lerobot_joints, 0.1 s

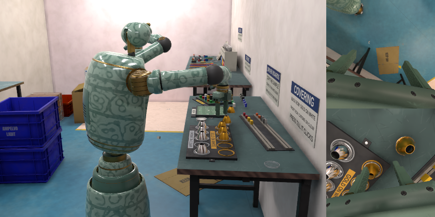R joints 111 23 -103 82 -112 98 -86, 572 -117 84, -1 -1 -100, 91 41 -2, 57. L joints 126 1 73 109 22 120 24, 289 544 272, 0 0 -100, 0 100 0, 110. Torso joints 226. Base. Camera -267 -1584 564, 31 91 -26, 94 -33 -2
{"right_j1.pos": 110.6, "right_j2.pos": 23.3, "right_j3.pos": -103.4, "right_j4.pos": 82.4, "right_j5.pos": -111.6, "right_j6.pos": 98.0, "right_j7.pos": -86.3, "right_grip.pos": 52, "left_j1.pos": 125.9, "left_j2.pos": 0.9, "left_j3.pos": 73.1, "left_j4.pos": 108.9, "left_j5.pos": 22.3, "left_j6.pos": 119.7, "left_j7.pos": 24.3, "left_grip.pos": 100, "t1.pos": 226.3, "forward.pos": 0.0, "left.pos": 0.0, "turn_left.pos": 0.0}

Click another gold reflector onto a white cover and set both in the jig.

{"right_j1.pos": 109.1, "right_j2.pos": 14.1, "right_j3.pos": -103.7, "right_j4.pos": 67.0, "right_j5.pos": -110.0, "right_j6.pos": 98.0, "right_j7.pos": -93.6, "right_grip.pos": 52, "left_j1.pos": 126.0, "left_j2.pos": 0.9, "left_j3.pos": 73.1, "left_j4.pos": 108.9, "left_j5.pos": 22.2, "left_j6.pos": 119.7, "left_j7.pos": 24.3, "left_grip.pos": 100, "t1.pos": 226.2, "forward.pos": 0.0, "left.pos": 0.1, "turn_left.pos": 0.0}
